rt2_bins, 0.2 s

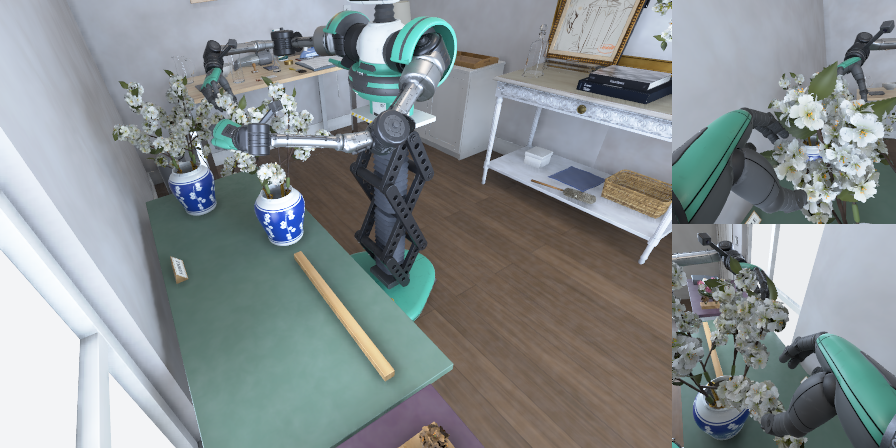R 504 -216 1231, -19 46 -87, 72 66 20, 68, tips 15 5 124, 23 88 126, 6 88 126, -10 40 65, -21 39 59. L 579 67 1213, -19 -70 -69, -55 66 -52, 69, tips 15 -5 125, 24 -89 125, 6 -89 125, -10 -40 66, -21 -39 59. Base. Camera 786 1019 1591, -37 -71 -60, -85 52 -9

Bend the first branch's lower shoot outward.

0 128 128 128 128 128 128 74 128 128 128 128 128 128 128 128 128 128 128 129 128 128 128 128 128 128 128 128 128 74 128 128 128 128 128 128 128 128 128 128 128 128 128 128 128 128 128 128
